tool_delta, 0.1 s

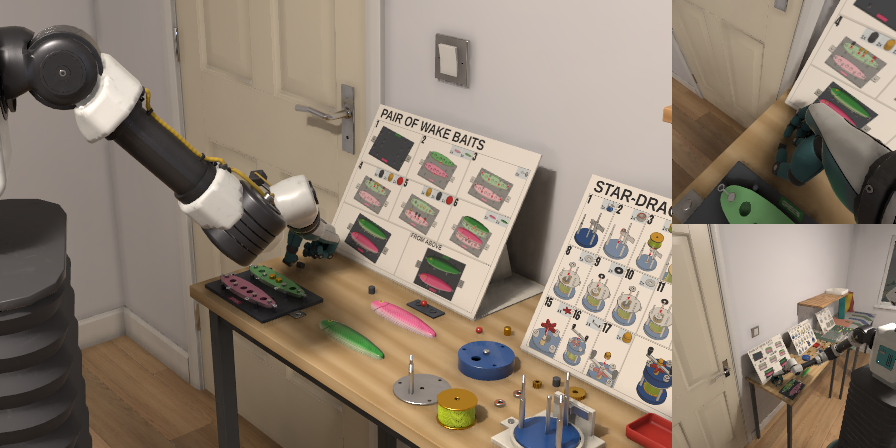R -85 823 1842, -28 93 23, 62 0 79, 10, tips 17 29 106, 18 65 108, 6 44 74, -10 40 66, -22 40 59. Base. Camera 837, -1 38 93, 100 2 0

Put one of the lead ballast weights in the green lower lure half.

R498501502502507496499t500500500i500500500m500500500r500500501l501500499 B500500500
